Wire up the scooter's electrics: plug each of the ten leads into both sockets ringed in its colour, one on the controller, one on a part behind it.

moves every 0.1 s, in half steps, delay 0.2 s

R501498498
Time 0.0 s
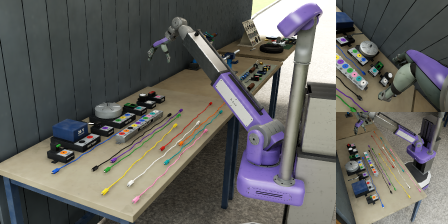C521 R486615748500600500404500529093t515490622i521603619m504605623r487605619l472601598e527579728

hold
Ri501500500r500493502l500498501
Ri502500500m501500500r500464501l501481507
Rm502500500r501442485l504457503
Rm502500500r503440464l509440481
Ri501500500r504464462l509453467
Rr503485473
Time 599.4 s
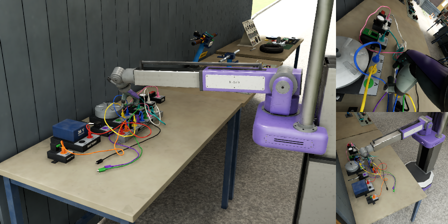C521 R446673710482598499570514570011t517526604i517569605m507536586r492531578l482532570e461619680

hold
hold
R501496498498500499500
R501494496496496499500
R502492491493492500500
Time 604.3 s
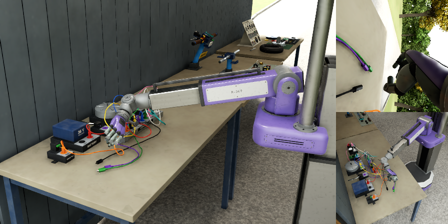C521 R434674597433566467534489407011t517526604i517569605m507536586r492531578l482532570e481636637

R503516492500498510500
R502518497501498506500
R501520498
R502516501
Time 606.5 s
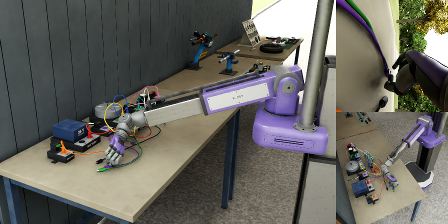C521 R434696594439568460539482409005t518530604i518565604m506536587r491531578l481533570e476656636

R499500512500508500500
R497498518500512500500
R497498523500514500500
R496498525500516500500
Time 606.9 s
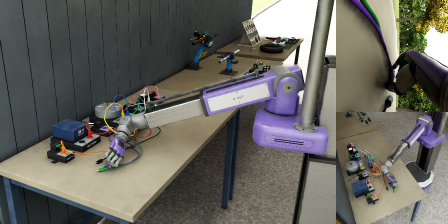C521 R434698594438568462536482408005t517531604i518565605m506537587r491531578l481533570e476658636

R497498523500516500500t501499501
R498498519500512500500
R499498514499508502500
R498498509499506502500
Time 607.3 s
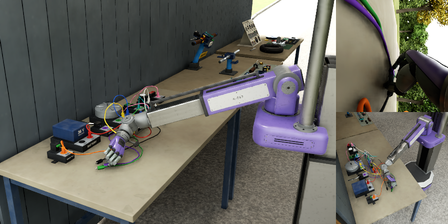C521 R433698599434569469526483405005t517531604i518565605m506537587r491531578l481533570e479657638

Rt501498500
R502498501500500500500
hold
Rt501499501
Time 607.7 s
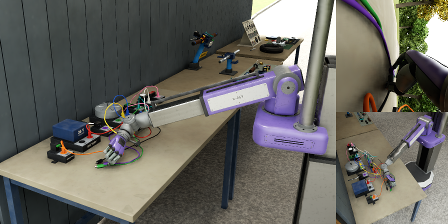C521 R432698601432568472522482404005t517530604i518565605m506537587r491531578l481533570e481657639

hold
R500500503500500503500t500502500i500498500
R497502500501498511500t500505500i500496500
R497502498503496515500i501496499
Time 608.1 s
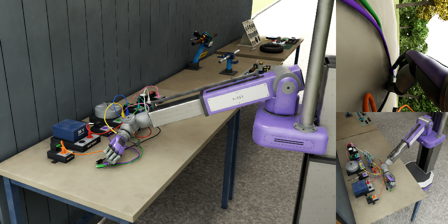C521 R432698601433568472522483404006t517530604i518565605m506537587r491531578l481533570e481657639

R498500499503496510500i501495499
Rt501499500i501495499
Rt501500499i500498499m500500499r500500499l501500500
Rt501504498i501495497m500499497r500499497l501499498
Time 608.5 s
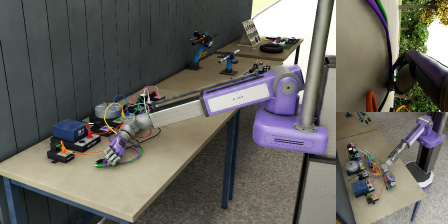C521 R431698601428564472525486404000t517534604i519562604m506536587r491531578l481533570e481659638

Rt501508497i501492496m500498496r500499496l502499496
Rt501505498i501495497m500498496r500499496
Rt501503499i501497499m500498496r500499496l502500496
R502494501m500498496r500499496l501499496
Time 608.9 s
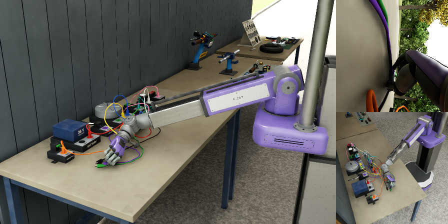C521 R431698601428564472525486404000t517534604i519560604m506536584r492530576l482532568e481659639

R502486504t501504498i500496498m500499496r500499496l501499496
R501478506i500496498m500499496r500499496l501500497
R501474508m500499496r500499496
R501476506m500500497r500500497
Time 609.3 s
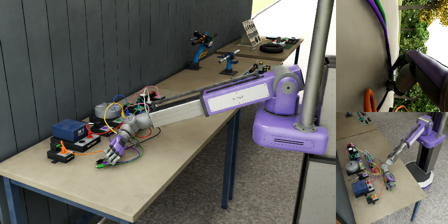C521 R431697601428564472525486404000t517535604i519560604m507533579r492529572l483531563e481658639

hold
hold
hold
R504492498499498502500
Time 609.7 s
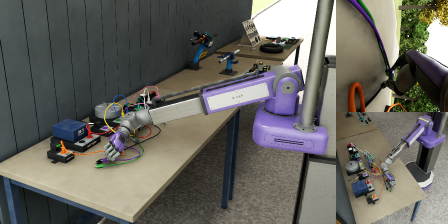C521 R431694602428564472525486404000t518535604i519559603m507533575r492529569l484531560e481654639

R505486491500496503500
R507484480503492502500
R512486469503488502500
R516492457502482504500
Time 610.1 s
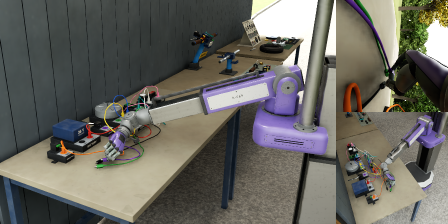C521 R431692601428563471527486405000t518535604i519559604m507533575r492529569l484531560e481654639

R519496449504478505500
R519504446504478505500
R518510451504480505500
R514516458502484504500
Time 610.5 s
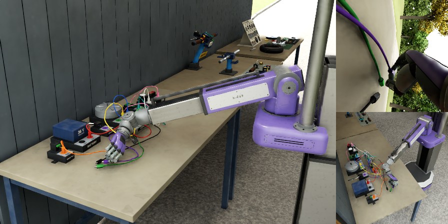C521 R434691592430562464538490408000t518535604i519559604m507533575r492529569l484531560e480652633

R513518470502486501500
R508518483502492501500
R503516492502496501500
R502512497500498500500
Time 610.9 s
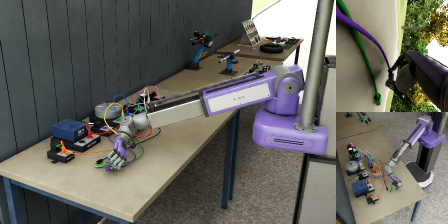C521 R437694583434561457549493413000t518535604i519559604m507533575r492529569l484531560e479655627

R503508500
hold
Ri501496498r500501498l500500501
Rt501504498i501495498m500500499r500500497l500499500
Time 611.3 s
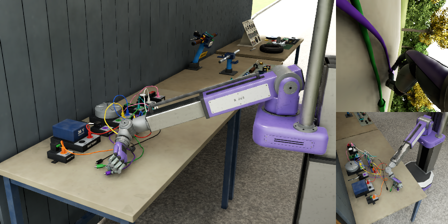C521 R437698582434561456551493414000t517535604i519559604m507533575r492529569l484531560e478657626

Rt501504497m500500497r500500496l500500499
Rt501504498m500500498r500500497
R502500504t500501499i500499499m500500501r500500501
Rt500499500i500501500l500500501
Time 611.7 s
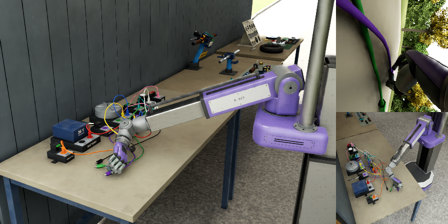C521 R438698582434561456551493414000t517535604i519559604m507533574r492529567l483531560e478657626

R503502502
Rt500498500i500501500
Ri500501500
Rt501496501i500503500
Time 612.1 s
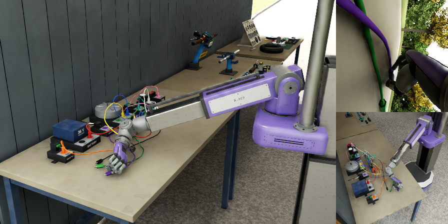C521 R438698582434561456551493414000t517535604i519561604m507533575r492529568l483531560e478658626

Rt500495500i499504500
Rt500496500
Rt500499500i499502501m500500504r500500503l500500504
Rm500502507l500500505
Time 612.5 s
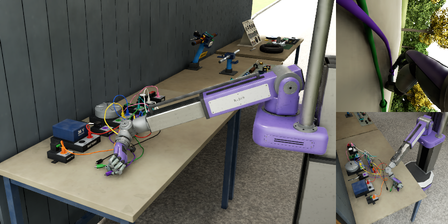C521 R438698582434561456551493414004t517530604i518564604m507533575r492529568l483531560e478658626

R502498501500498500500t500501500m500502507r499501503l500500503
R500498500499490502500m499502507r499501503l500500505
R500498497498482503500r499501503
R498500496498480503500m500501503r500501503l500500504
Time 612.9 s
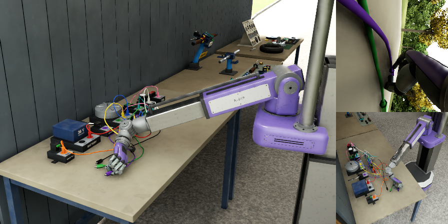C521 R438698582435561455552493415005t517530604i518566605m507535582r492529572l482531564e478658626

R498502496498480503500m500501502r500501503l500501502
R500504497498486503500l500501502
R500506500499492502500t501500500l500501502
Rt502499500l500501502
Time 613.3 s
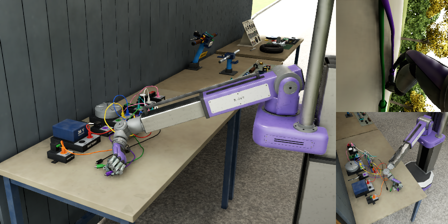C521 R437699580440559445564493423005t516531604i518566605m506536586r491531577l482531568e472659627

Rt503499501
R501502498t504499501
hold
Rt503500501i500498500
R500504500t503504501i501495499
R500506500t502504501
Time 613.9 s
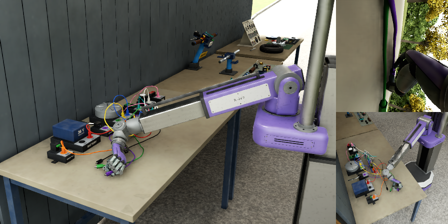C521 R437699580441559444565493425005t515531603i518566605m506536586r491531578l482532570e470660627

Ri501495499
R501506498t502503501i501495499
hold
Rt502498500i500499500
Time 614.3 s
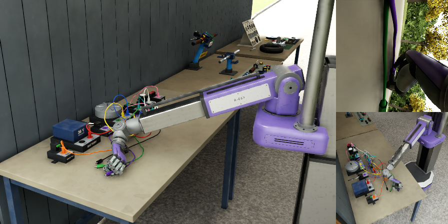C521 R437699580442559444565493425001t515533604i518563605m506536586r491531578l482532570e470660627

Rt503500498i501497498m500500499r500500499l501500500
R499504502t503504498i501494497m500499496r500499496l501500497
R500492503t503506498i502493497m500498496l502499496
R500480503i501493497m500498496r500499496
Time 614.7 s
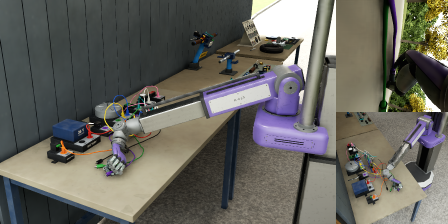C521 R437699580442559444565493425001t516533603i518562604m506536586r491531577l482532569e470660627

R502470501m500498496r500499496l502500496
R503466502t500504498i500497499m500499496r500499496l501500496
R503478502t499503498i500498499m500499496r500499496l501499496
R503490502m500499496r500499496l500500497
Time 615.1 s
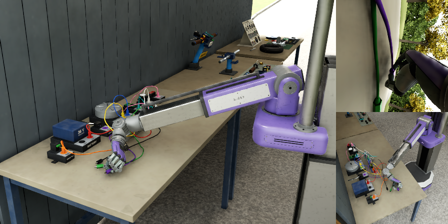C521 R437695580442559444565493425000t518534604i519560604m506533580r492530573l483531564e470657627

Rr500500496l500500499
Rm500500498
Rt500503498i501496499
R502496501t500506496i501493497r500500498
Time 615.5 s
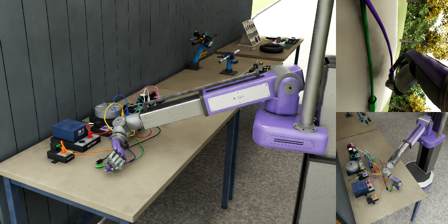C521 R437693581442559444565493425000t517535604i518561604m506532576r492529569l483531560e471655627

R502494501t500509495i502490495m500500498r500500497l501500499
R502490501m500500497r500500496l501500498
R502486501t501510494m500500497
R502484501m500500497r500500496l501500499
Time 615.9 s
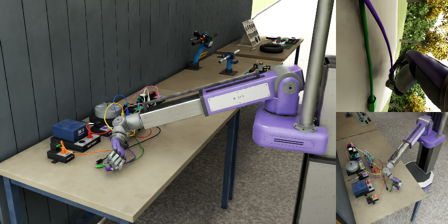C521 R437693580441559444565493425000t517535604i519560604m506533574r492529567l483531559e471655627

R503484502
R503484502
R502484501
R502484501
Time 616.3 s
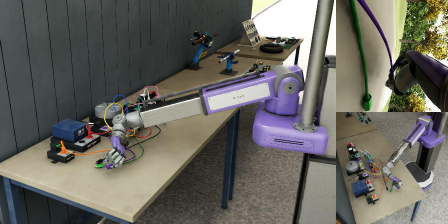C521 R437690581442559444565493425000t517535604i519560604m507533571r492529565l483530557e471653627

R502486501
R503488502
hold
R502494501
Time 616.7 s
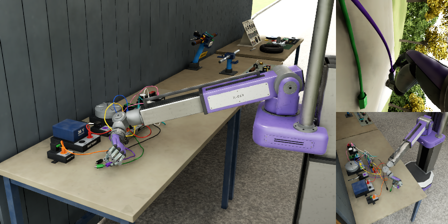C521 R437688581441559444565493424000t517535604i519560604m507533571r492529565l483530557e471650627

Rt500510493l500501500
hold
hold
R504494501
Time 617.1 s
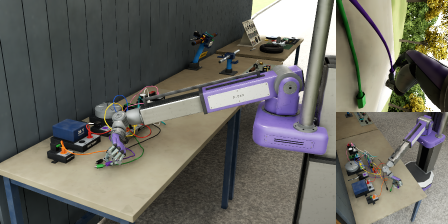C521 R437687581442559444565493425000t517535604i519560604m507533571r492529564l483531557e471649627

R504488501
R503476502
R500470503
R502470504501502498500
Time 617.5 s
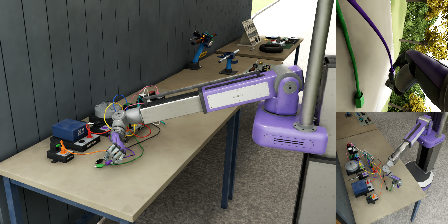C521 R437686580441559444565493425000t517535604i519560604m507533571r492529564l483531556e471649627

R501474506502504494500
R500476510504504488500
R498476516505506484500
R497474520506510479500
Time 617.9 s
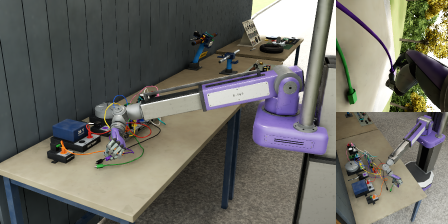C521 R437681581442561446564492423000t517535604i519560604m507533571r492529564l483531556e471644627

R499472524508514476500
R496470528509518472500
R496466532509522469500
R495464536510528465500
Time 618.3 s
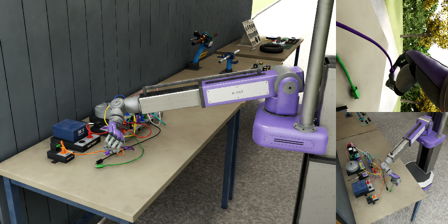C521 R436676586449573454556487418000t517535604i519560604m507533571r492529564l483531556e469637629

R494462541512534464500t499511493i501492497
R493464545514542463500
R493462548516548462500
R493462552516556462500
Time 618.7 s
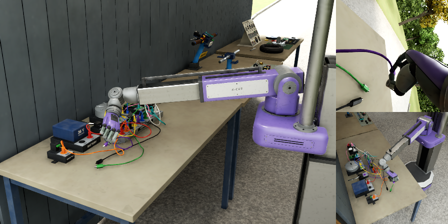C521 R435670594461588471532483407000t516536604i519560604m507533571r492529564l483531556e467627632

R490460555519564462500t502511492i502490495
R492460557516568462500
R492464557515570464500t502513490i502488493
R492466560511572466500t503515489i503486492
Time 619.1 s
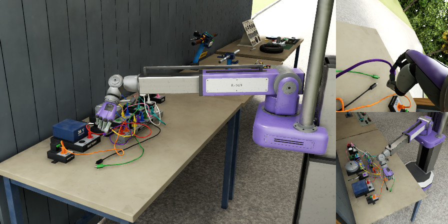C521 R433663606481598496487493401000t515536604i519560605m507533570r492529564l483531556e468615634

R492466560507576468500t503517487i504484490
R492468560505578474500t503519486i504483489
R493472558504578475500t503521484i504482488
R496476558503578480500
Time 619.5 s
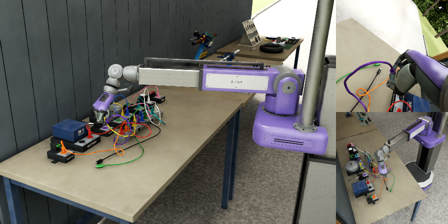C521 R431656618507600506439509421000t516536604i519559604m507533570r492529564l483531556e467605637

R495480559501580483500
R493482558500582487500
R493486558500582490500
R496490558499582494500
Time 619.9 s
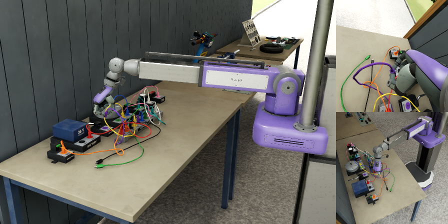C521 R430651630523597499408521467000t515536604i519559604m507533570r492529564l483531556e468599640

R496492558500582497500
R496496558499582502500
R495500556499580504500
R496506555498580509500
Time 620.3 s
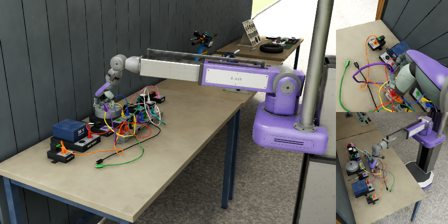C521 R428650642522596484406525523000t515537604i519560604m507533570r492529564l483531556e469596643

R496508555499578512500
R496510555501578516500
R494512554501576518500
R494516554504576521500t504520482
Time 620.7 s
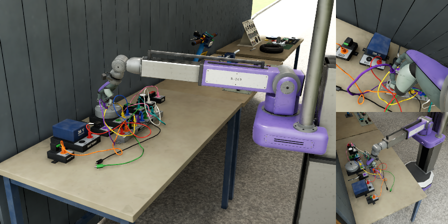C521 R425651653503597475432520570000t515537604i519560604m507533570r492529564l483531556e471598644

R494518554505574524500
R490520553505570524500
R485520549505564524500
R483522545502556524500
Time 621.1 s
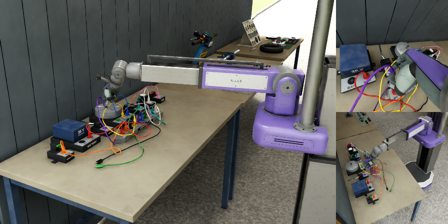C521 R422654664475595482476512596000t516537604i519560604m507533570r492529564l483531556e470603644

R484524541502550524500
R485522536502540524500
R484522533502534524500t503518483i503484490m500500499
R487520530503528522500t502515487i502487494l501500500
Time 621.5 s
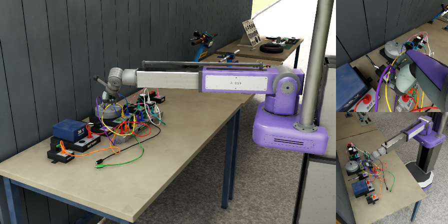C521 R417658674455589497512510599000t516537604i519560604m507533570r492529564l483531556e465610644

R489518527503524520500t501510491i501492497r499500498l501500499
R491518521502520517500l501500500
R494520518502516514500
R497524513501510511500r500500499
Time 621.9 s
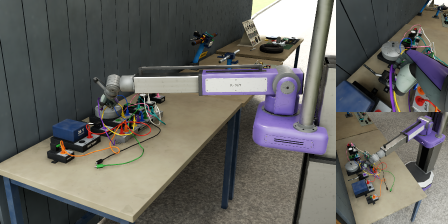C521 R413663680442581508530512595000t516537604i519561605m507533570r492529563l483531556e462618645

R501534511500506507500
R508548506499504504500
R516558502
R521560499t503509495i503488492l500500501
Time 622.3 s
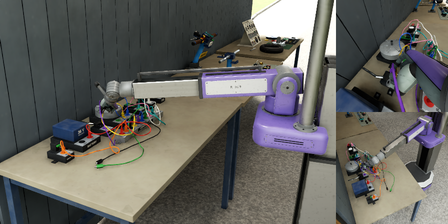C521 R412669683438577512535514593000t516536604i518561605m507533570r492529563l483531556e461625646

R523550500
R520536500
R513522500
hold
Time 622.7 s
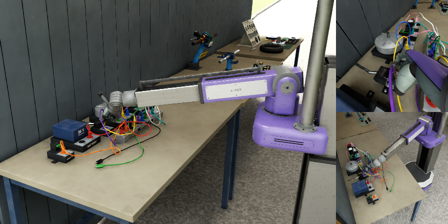C521 R416681683437577512536514592000t517535604i522559604m507533570r492529563l483531556e464635646

hold
hold
hold
hold
R503498500492500494500
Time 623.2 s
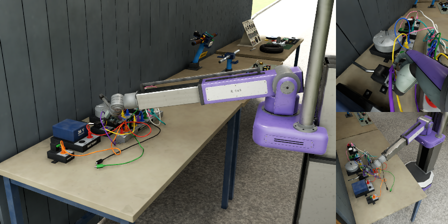C521 R417683683437577512536514592000t517536604i523559603m507533570r492529563l483531556e465638646

R503500500485500486500
R503504500481500483500
R503510500482500484500
R503510500489500489500
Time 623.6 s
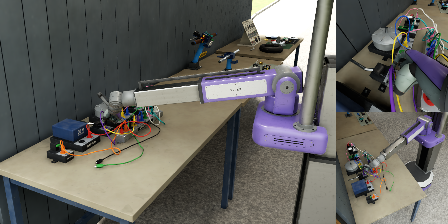C521 R417684682442581507537518591000t517536604i523559603m507533570r492529563l483531556e464636647

R503510500495500496500
R501506498
R501504498
R503500500
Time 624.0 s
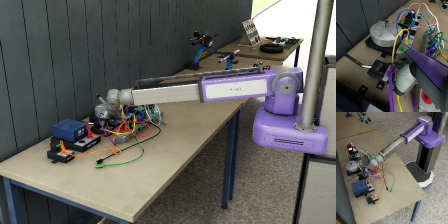C521 R418687682448585502538522590000t517536604i523559603m507533570r492529563l483531556e460635650

R504500501
R505502504
R502502504t501511493i498490494l501500501
R499502504t502514492i499488493
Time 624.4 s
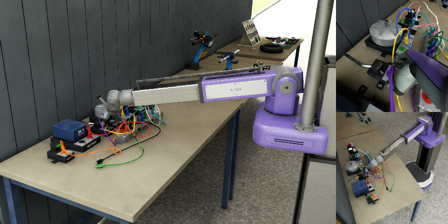C521 R418687682448585502538522590000t518536604i523559603m507533570r492529563l483531556e461636650

R499504502t502516490i501486491
R498504499t502518489i504484490
Rt502520487i504483488
Rt502522485i504481487
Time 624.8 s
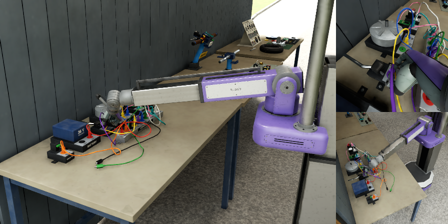C521 R417687683448585502538522590000t519536604i519559603m507532570r492529563l483531556e460636651

hold
R501504498t502524482i505479484
R501508498t503527478i505476480
R501514498t503528478
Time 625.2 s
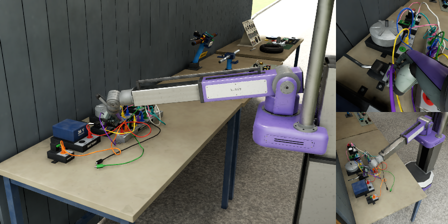C521 R417687683448585502538521590000t519536604i519559603m507532570r492529563l483531556e460636650

R501518498
R500522497
R497524498
R497524498
